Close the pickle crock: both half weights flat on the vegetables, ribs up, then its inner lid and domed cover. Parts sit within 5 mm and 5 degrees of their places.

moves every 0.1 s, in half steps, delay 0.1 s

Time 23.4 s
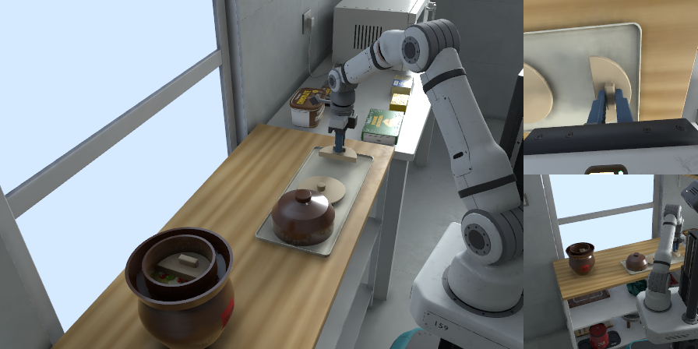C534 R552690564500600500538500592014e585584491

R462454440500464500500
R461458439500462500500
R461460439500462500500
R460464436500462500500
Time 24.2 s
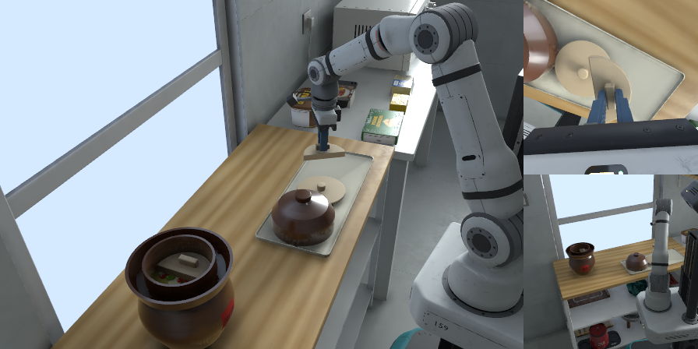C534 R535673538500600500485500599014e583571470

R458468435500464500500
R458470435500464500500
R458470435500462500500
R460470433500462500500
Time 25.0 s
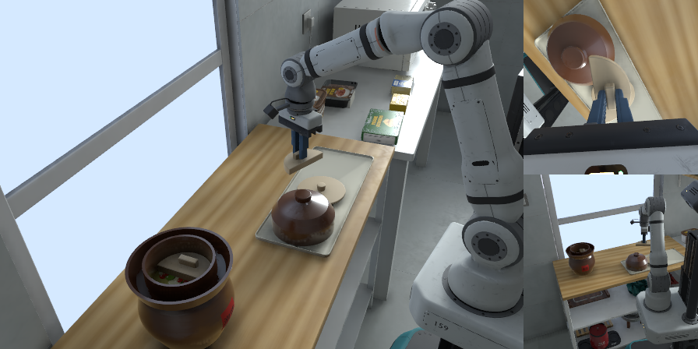C534 R517661509500600500434500575014e582566454

R457474434500462500500
R458476432499464502500
R458476432499464502500
R457476434500462500500
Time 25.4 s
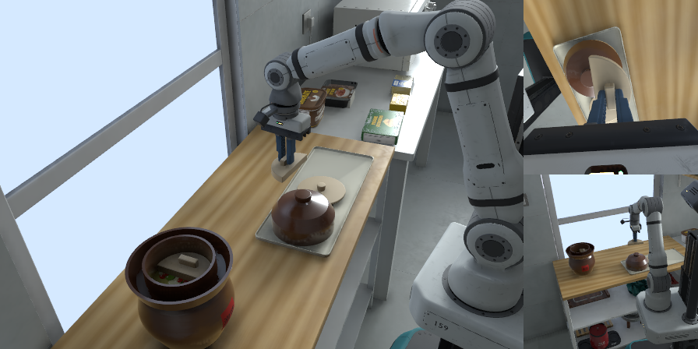C534 R508655495500600500416500554014e582564448

R457476434500462500500
R458478432498462499500
R458478432498462499500
R457480434499462502500
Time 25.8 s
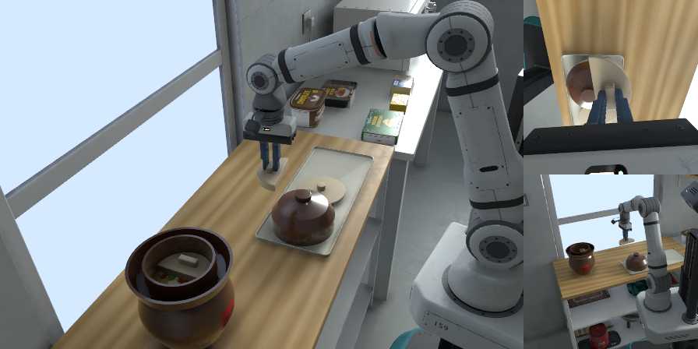C534 R499650480500600500404500527014e579564444

R455480432499462502500
R458480432500462500500
R456482431500462500500
R456482431500464500500
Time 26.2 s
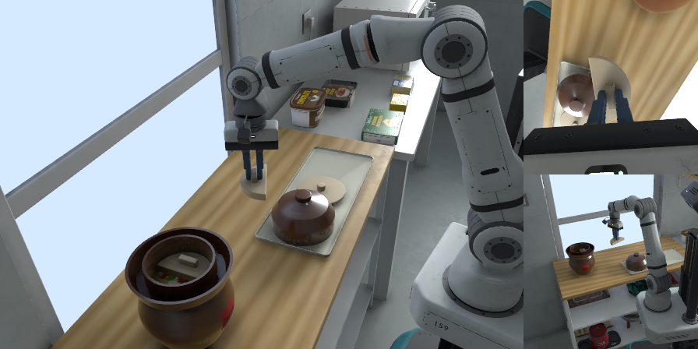C534 R489646465500600500400500499014e576565440

R456482431499464502500
R458484432499462502500
R458486432500462500500
R456486431500462500500
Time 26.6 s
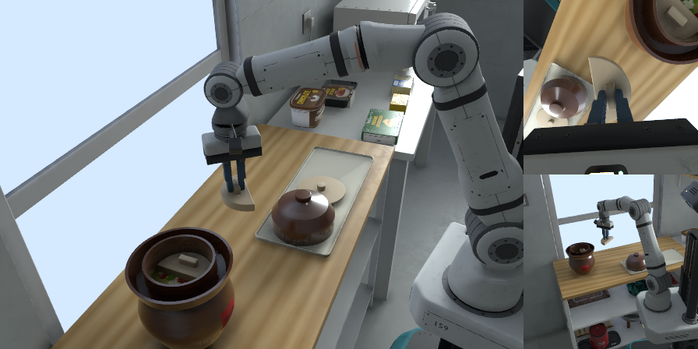C534 R480643450500600500404500471014e570567436

R455488430498462499500
R456488431498462499500
R455492432499462502500
R456494431499462502500
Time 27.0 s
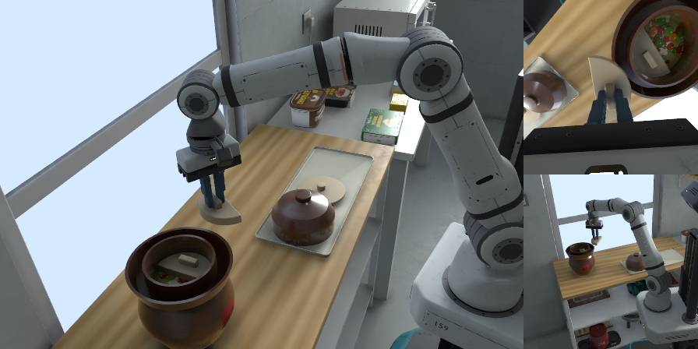C534 R472641437501600500415501448014e562571431

R456494431500462500500
R456498431500462500500
R456504431500464500500
R460508436499466502500
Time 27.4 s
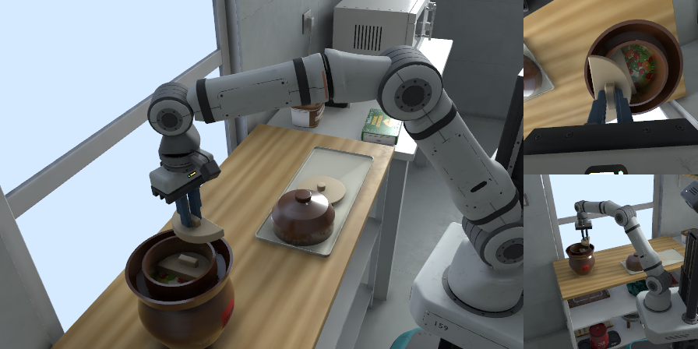C534 R462640422501600500433501426014e553577426

R464512444499468502500
R474512458500476500500
R484512471500484500500
R492506487
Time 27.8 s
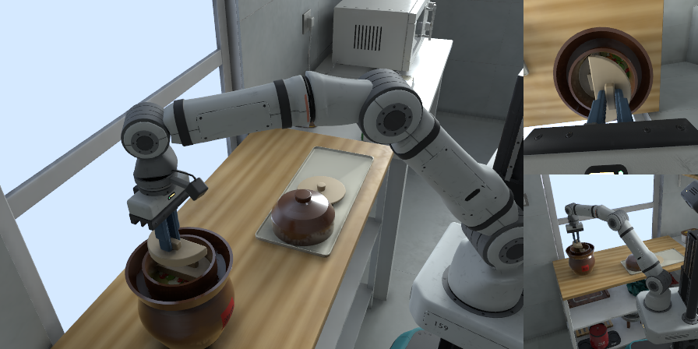C534 R454642409500600500454500411014e545584420

hold
R502496501500498500500
hold
R500498500500500500500
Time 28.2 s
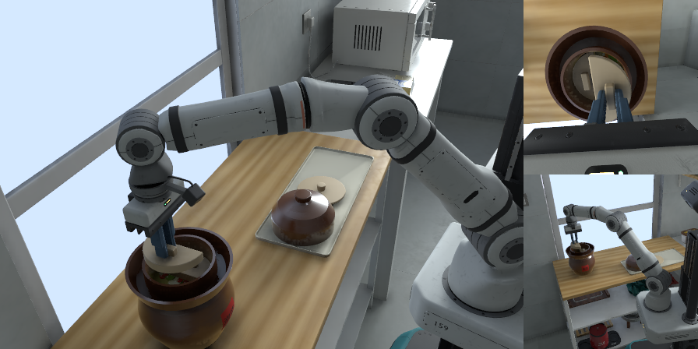C534 R452643406500600500459500409014e544585420

R500500500
R502514501
R502530501500502500500
R502540501
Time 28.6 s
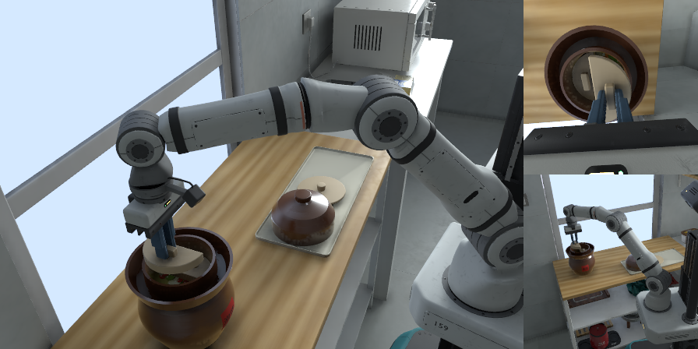C534 R452645406500600500459500409014e544585420

R502544501
R502546501
R500546500
R500542500
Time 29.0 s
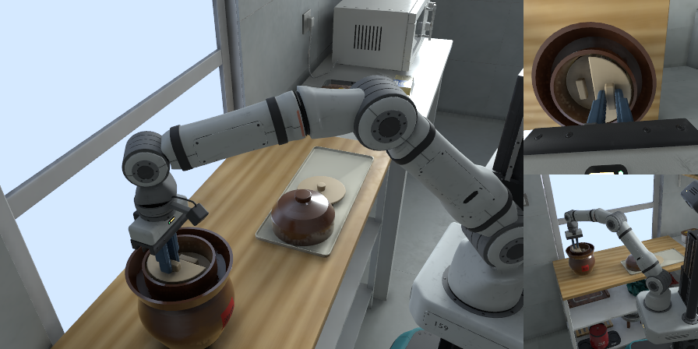C534 R452653407500600500458500409014e543585420

R501536498
R501526498
R500516500
R502506501
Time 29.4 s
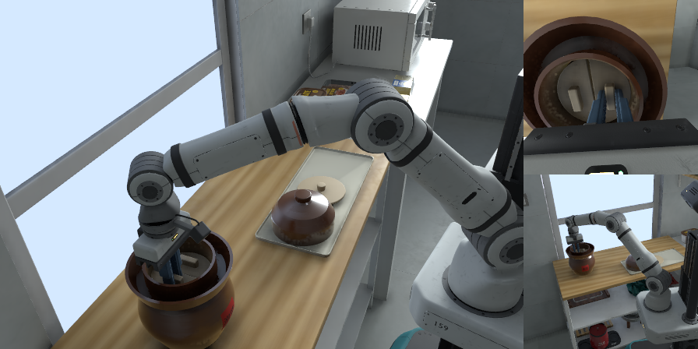C534 R452663406500600500458500409014e542586419

R502502501
hold
hold
R500498500
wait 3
R500500500500500500510
hold
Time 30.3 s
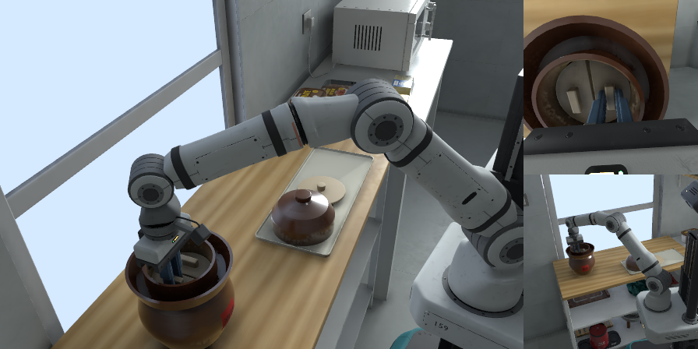C534 R452663406500600500458500409014e542586419

hold
hold
R500494500
R500480500
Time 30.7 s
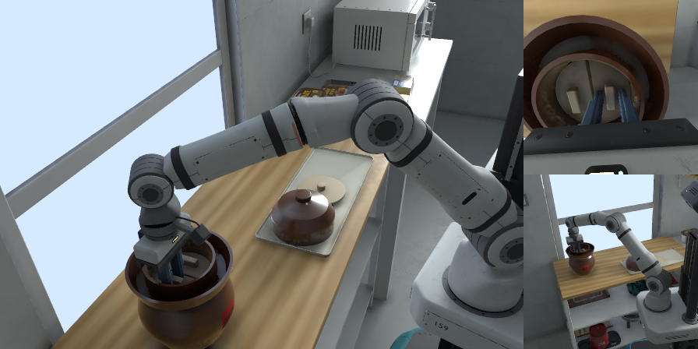C534 R452663406500600500458500409024e542586419

R502460501
R505438506
R515434521500500500522
R535448550
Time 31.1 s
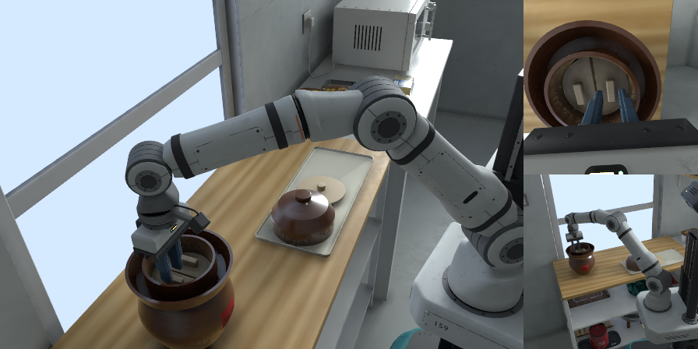C534 R453655407500600500458500409024e544585420

R552470575
R559486585
R561496587
R561502587
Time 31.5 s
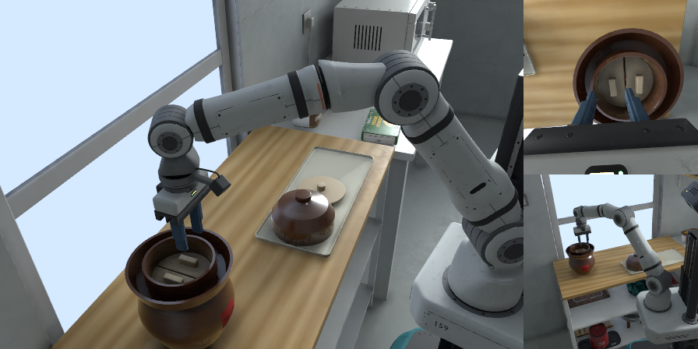C534 R461648419500600500458500409043e554576426

R561506589
R559510588
R561512587
R561514587
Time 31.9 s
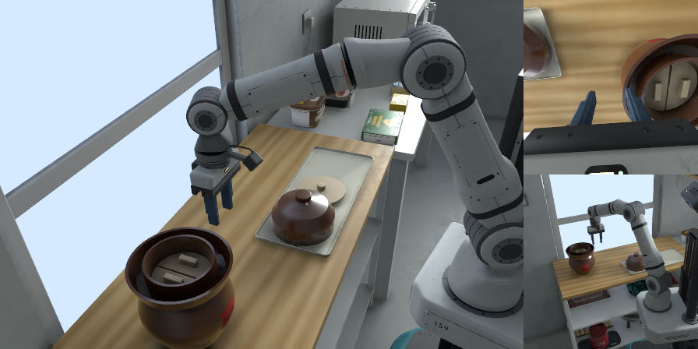C534 R475649440500600500458500409046e565569433

R561514587
R559516585
R559518585
R559520585
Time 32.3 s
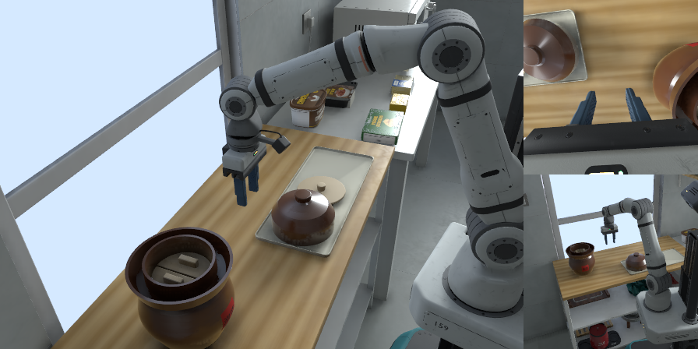C534 R487652456500600500458500409046e574565438

R559522585
R560524584
R560524584
R557526584
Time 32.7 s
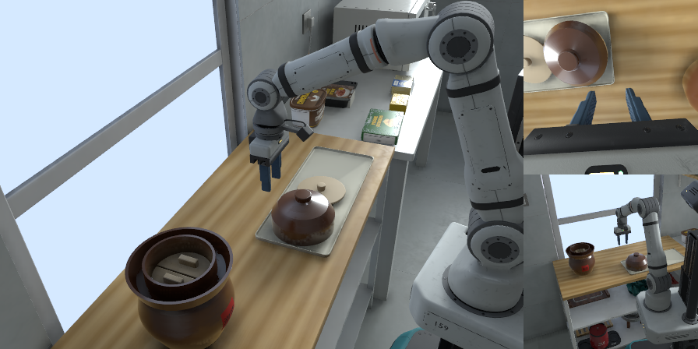C534 R501658477500600500458500409046e580564443

R557528584
R559530583
R559532583
R557536581
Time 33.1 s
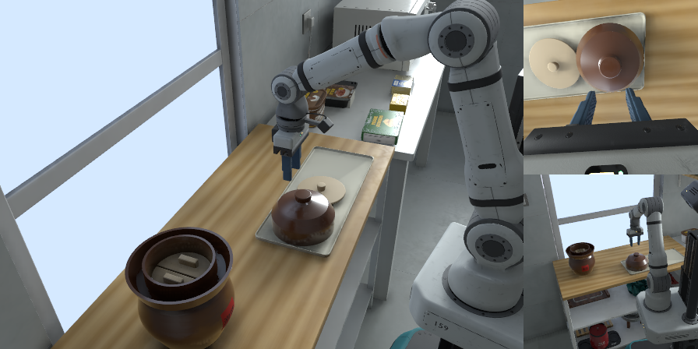C534 R514664495500600500458500409046e583564449

R555540580
R554544579
R552550575
R545554563
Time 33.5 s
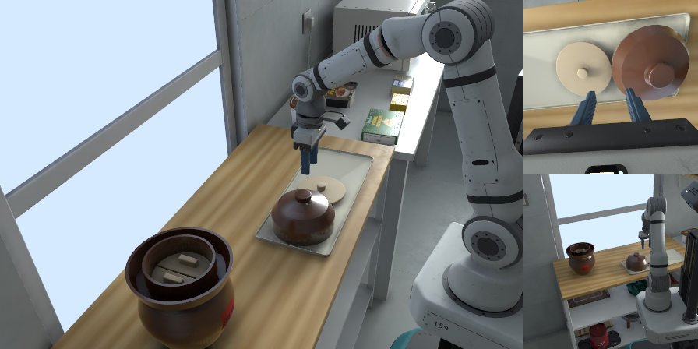C534 R526672513500600500458500409046e583566457

R535552548
R519544529
R508530513
R503514502
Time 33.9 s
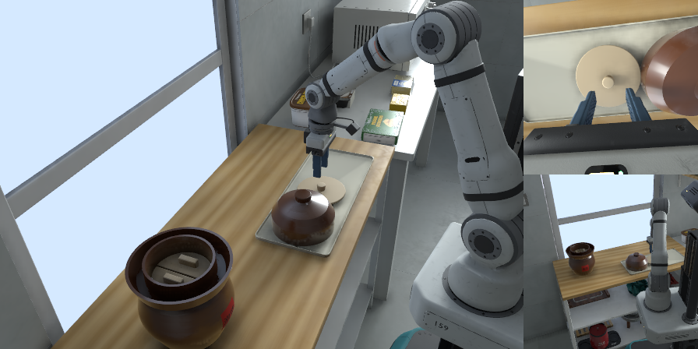C534 R534683524500600500458500409046e582570466

hold
R500500500
hold
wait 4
R502516501
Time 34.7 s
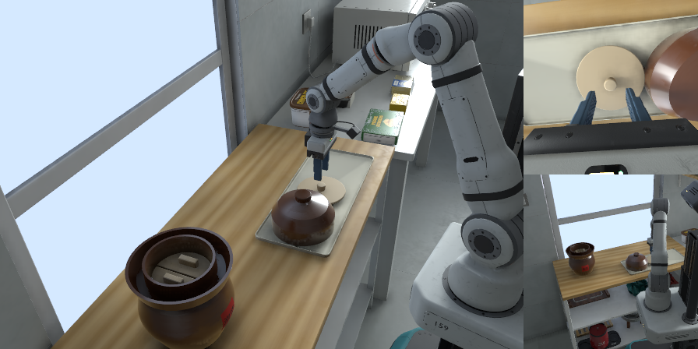C534 R534685524500600500458500409046e581570467

R502534501
R502542501
R500540500500500500493
R501536498
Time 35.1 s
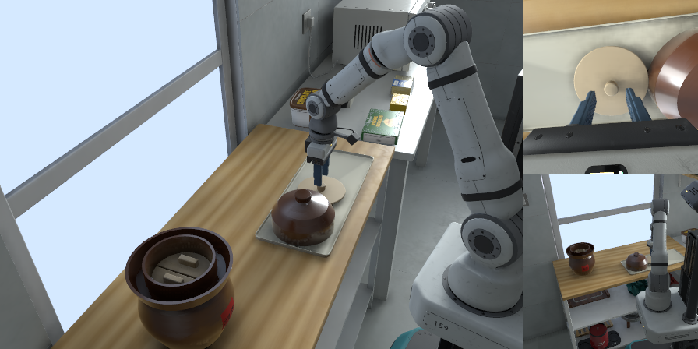C534 R534690524500600500458500409046e579572469

R500530500
R500516500
hold
R500500500
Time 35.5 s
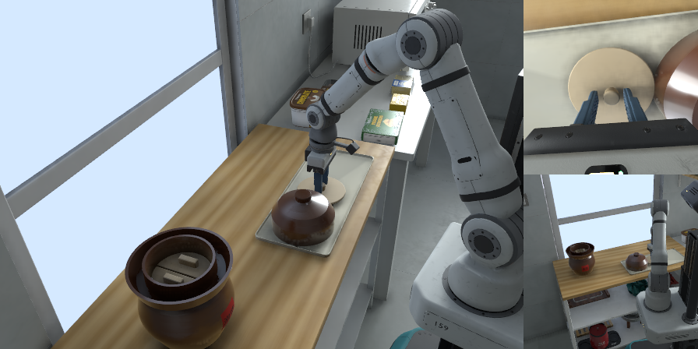C534 R534697524500600500458500409039e577575472

R500500500500500500462
hold
hold
hold
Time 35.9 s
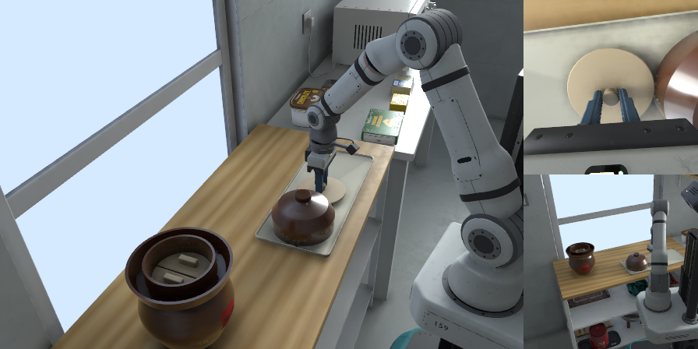C534 R534697524500600500458500409025e577575472

hold
hold
R500480500
R500460500
R500438500
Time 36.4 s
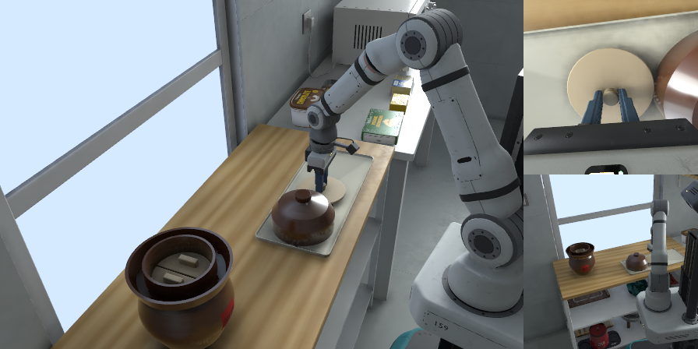C534 R534696524500600500458500409024e577574472

R498422499
R495410494
R491408486
R476414468
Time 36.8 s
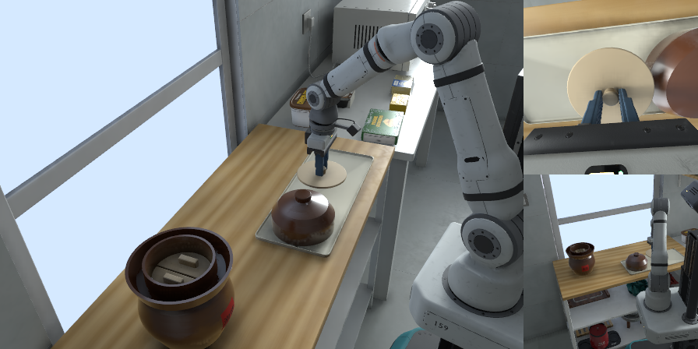C534 R534681524500600500458500409024e583569465

R462422447
R451432432
R447440427
R442450423
